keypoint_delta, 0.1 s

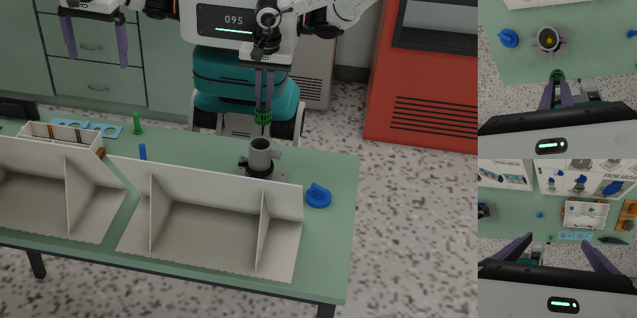R -344 780 1288, 0 100 0, -96 0 29, 128. L 71 905 1271, -1 100 0, -99 -1 17, 13. Base. Camera 1085, 0 65 76, 100 -1 0

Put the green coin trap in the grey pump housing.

R500500499 L496469460513500499489500505 B500500500
